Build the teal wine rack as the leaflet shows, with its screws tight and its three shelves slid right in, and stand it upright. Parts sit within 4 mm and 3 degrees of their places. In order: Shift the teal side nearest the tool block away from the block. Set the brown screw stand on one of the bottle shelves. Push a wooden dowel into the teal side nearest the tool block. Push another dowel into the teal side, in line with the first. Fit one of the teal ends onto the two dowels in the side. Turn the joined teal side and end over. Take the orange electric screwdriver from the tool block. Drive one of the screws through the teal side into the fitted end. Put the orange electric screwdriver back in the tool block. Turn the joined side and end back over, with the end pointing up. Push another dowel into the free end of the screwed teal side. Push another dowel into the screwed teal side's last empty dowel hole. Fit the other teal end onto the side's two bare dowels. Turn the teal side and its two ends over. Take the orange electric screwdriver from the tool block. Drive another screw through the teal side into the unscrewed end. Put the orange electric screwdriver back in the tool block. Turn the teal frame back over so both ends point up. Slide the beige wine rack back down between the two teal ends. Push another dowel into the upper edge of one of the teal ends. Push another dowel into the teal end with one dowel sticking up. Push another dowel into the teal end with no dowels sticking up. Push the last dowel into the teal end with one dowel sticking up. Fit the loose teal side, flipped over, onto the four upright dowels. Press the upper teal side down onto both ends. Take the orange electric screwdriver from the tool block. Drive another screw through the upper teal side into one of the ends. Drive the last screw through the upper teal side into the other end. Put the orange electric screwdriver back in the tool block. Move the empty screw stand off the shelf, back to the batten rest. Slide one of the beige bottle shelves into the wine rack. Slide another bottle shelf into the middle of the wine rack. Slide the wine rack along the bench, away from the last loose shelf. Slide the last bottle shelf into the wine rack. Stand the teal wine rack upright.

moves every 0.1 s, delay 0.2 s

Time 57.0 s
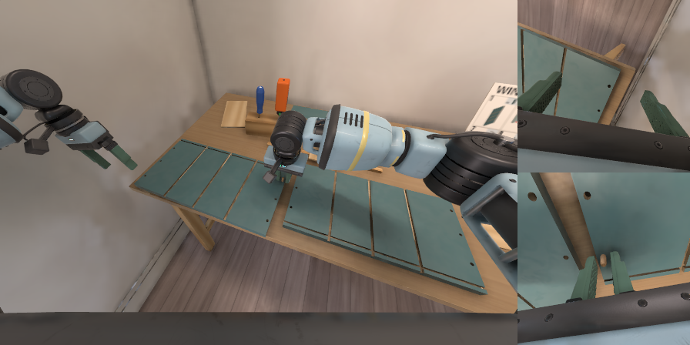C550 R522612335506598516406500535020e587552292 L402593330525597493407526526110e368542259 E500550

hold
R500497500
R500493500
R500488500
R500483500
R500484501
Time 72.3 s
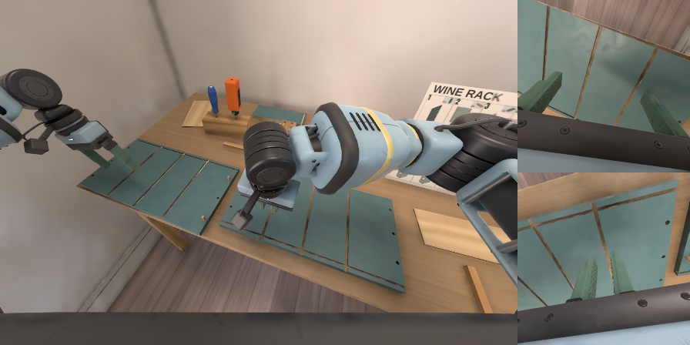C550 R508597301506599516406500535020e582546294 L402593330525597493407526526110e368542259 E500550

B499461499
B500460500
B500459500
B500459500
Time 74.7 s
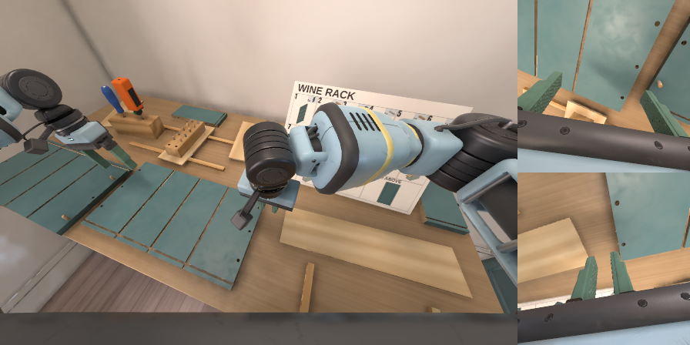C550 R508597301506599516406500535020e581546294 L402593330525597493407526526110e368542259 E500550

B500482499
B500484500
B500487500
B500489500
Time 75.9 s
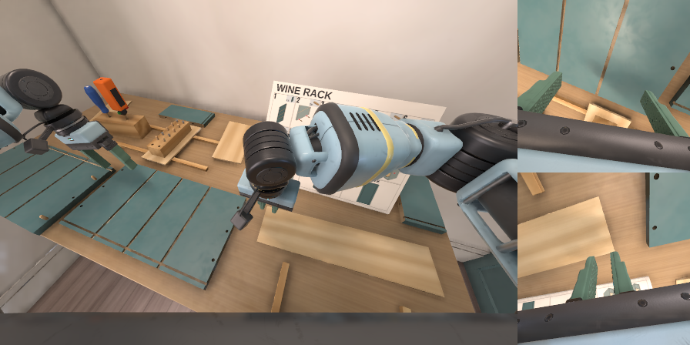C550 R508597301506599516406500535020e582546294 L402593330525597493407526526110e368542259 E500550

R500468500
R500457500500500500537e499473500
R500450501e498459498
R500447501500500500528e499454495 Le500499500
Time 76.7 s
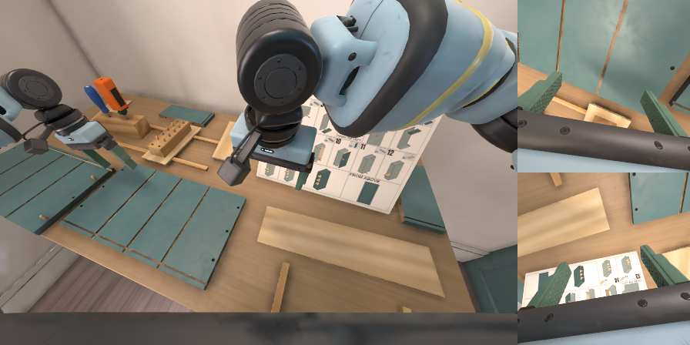C550 R508562301506598516406500535110e581519291 L402593330525597493407526526110e368541259 E500550

R513464505499491499500e509481490
R522478508498484498500e519491491
R530490511498479497500e527495490
R535497512498475497500e532502490
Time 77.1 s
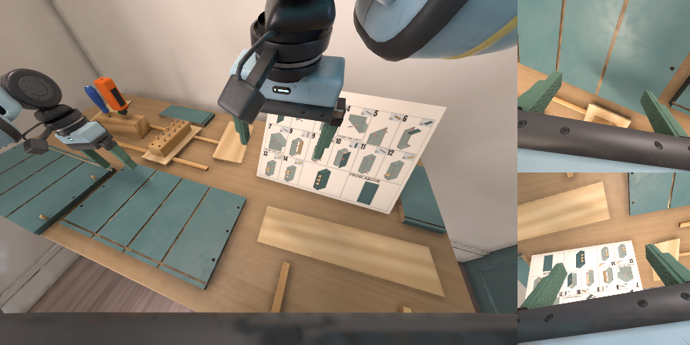C550 R513546302505599515402502522110e585508286 L402593330525597493407526526110e368541259 E500550

R537501512497473497500
R537501513497473496500
R537500513498473496500e528505488
R537500512498473496500e528501485
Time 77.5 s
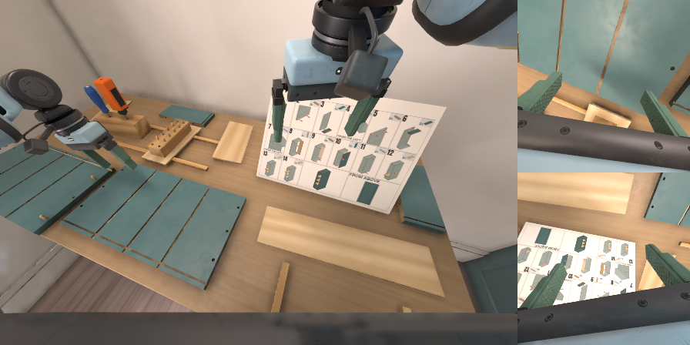C550 R529545308504599513402506484110e598511283 L402593330525597493407526526110e368541259 E500550

R538500512498473497500e526506487
R537500513497472497500e524511489
R537500513497472497500e522509488
R537500513498473498500e521503485
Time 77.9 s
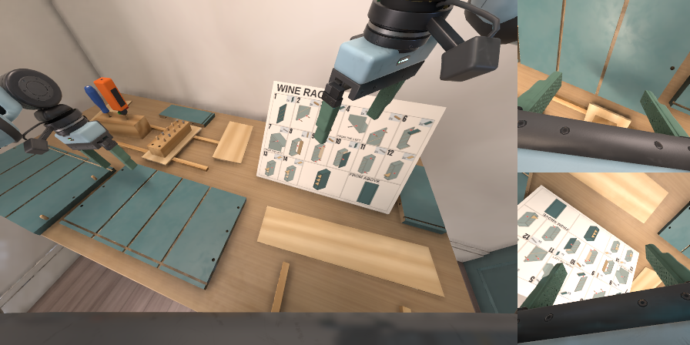C550 R545545313504599511417509446110e610514277 L402593330525597493407526526110e368541259 E500550

R537500513498473498500e520501484
R537500512498472497500e517507488
R537500513498472497500e515510490
R537500513498473498500e514509490
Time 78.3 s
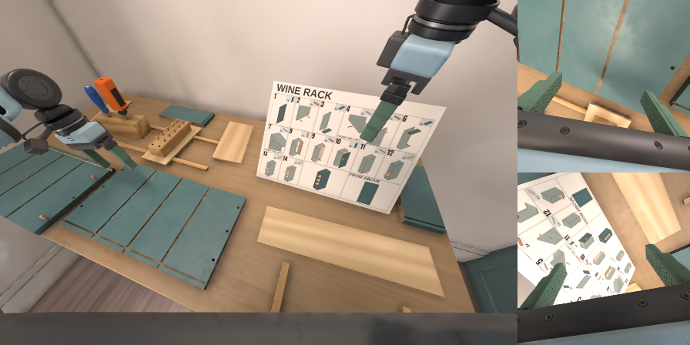C550 R561545318503600509446509417110e618516271 L402593330525597493407526526110e368541259 E500550

R537500513498473498500e512508491
R537500512499472498500e511503490
R537500513499472498500e510500489
R537500513498473499500e507499492
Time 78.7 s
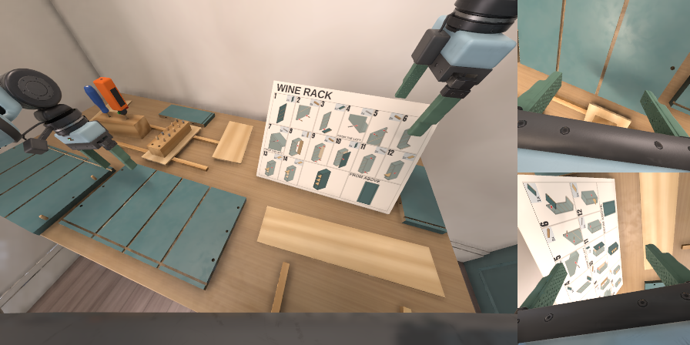C550 R577545324502600507484507402110e624519267 L402593330525597493407526526110e368541259 E500550

R538500512498473498500
R537500513499472498500
R537500513499472499500
R537500513498473499500
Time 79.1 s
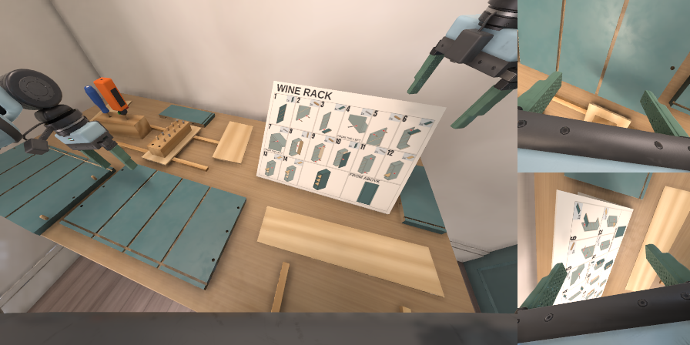C550 R593545329501600505524505403110e626520264 L402593330525597493407526526110e368541259 E500550

R537500512499473499500
R537501513499472499500
R537500513499472499500e496496504
R537500513499472499500
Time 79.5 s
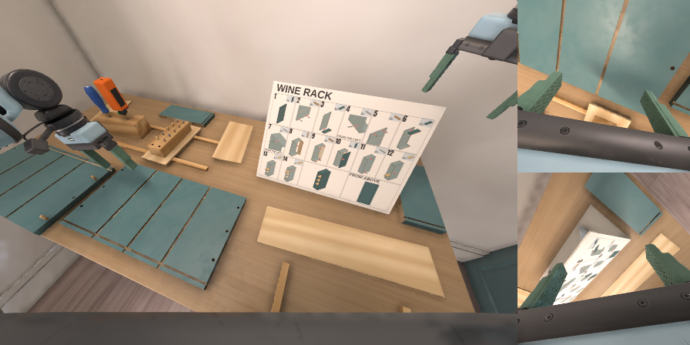C550 R609545334500600503561502421110e627521264 L402593330525597493407526526110e368541259 E500550

R537499512499472499500
R536502512499473500500
R530510511499477500500
R522521509499483499500
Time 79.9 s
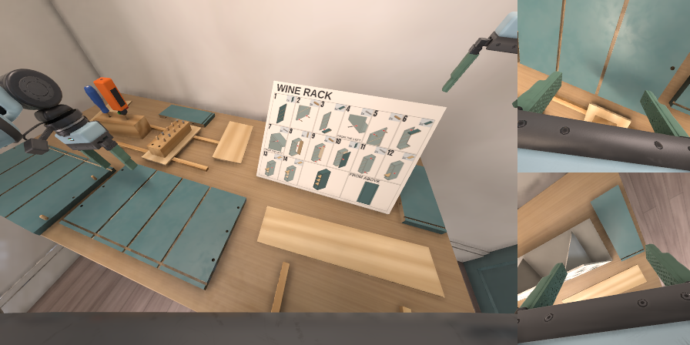C550 R625546339499600501587501451110e623520268 L402593330525597493407526526110e368541259 E500550

R513535505500490499500
R505546502
R502552500e515521489
R500553500
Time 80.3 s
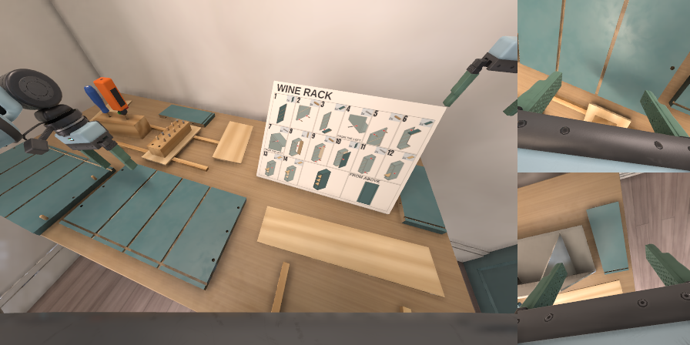C550 R631559342500600500594500467110e625526268 L402593330525597493407526526110e368541259 E500550

R499553500500500500500
R500553500
R500551500
R500548499
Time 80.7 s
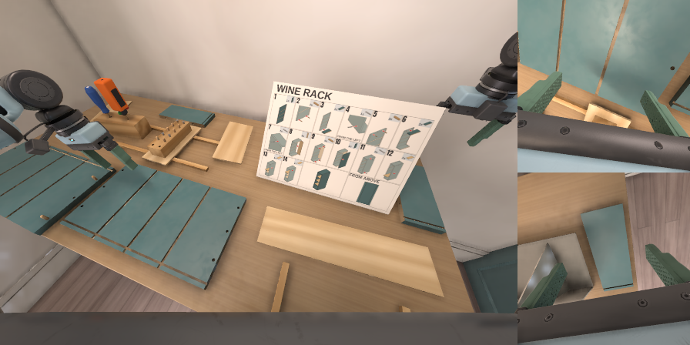C550 R631583342500600500594500467110e628536266 L402594330525597493407526526110e368541259 E500550

R499536500
R500523500
R500510500
hold
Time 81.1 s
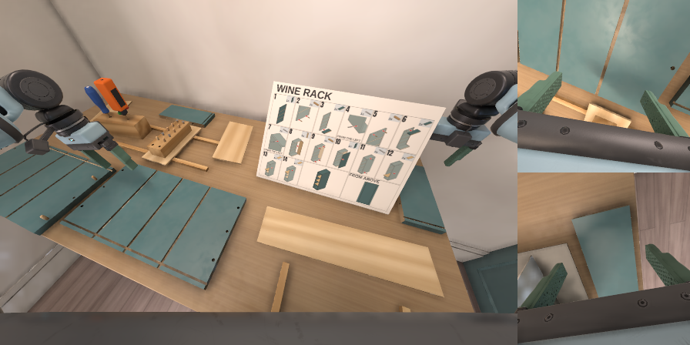C550 R631599342500600500594500467110e629543265 L402594330525597493407526526110e368541259 E500550

hold
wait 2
R500504500
R501510499
R502518498
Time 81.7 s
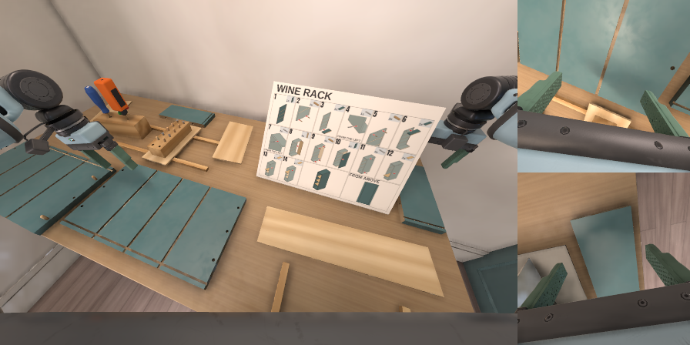C550 R631599342500600500594500467110e629543265 L402594330525597493407526526110e368541259 E500550

R502523497
R502525498
R501524499
R500522500
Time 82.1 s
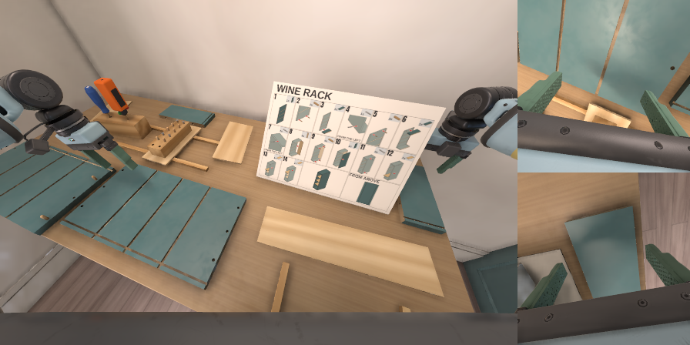C550 R632608341500600500594500467110e629547264 L402594330525597493407526526110e368541259 E500550

R500519500
R500515500
R500511500
R500507500
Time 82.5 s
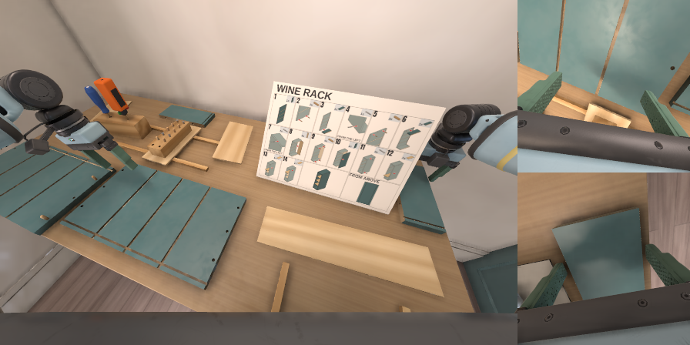C550 R632617341500600500594500467110e628550265 L402594330525597493407526526110e368541259 E500550

R500504500
hold
hold
R500504500500500500470
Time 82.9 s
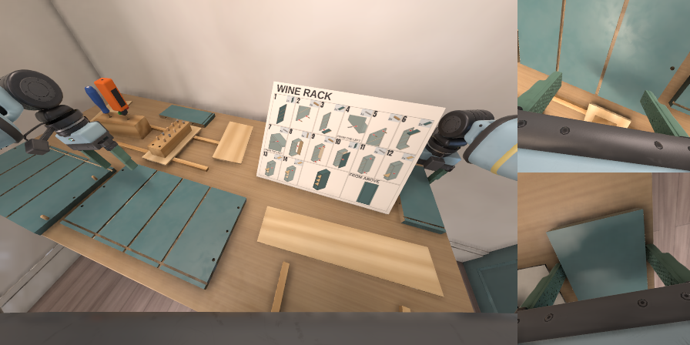C550 R632618341500600500594500467110e628551265 L402594330525597493407526526110e369541259 E500550

hold
hold
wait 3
R500497499e502494499 L503499500501503499488
R500488499 L507498499502507497473
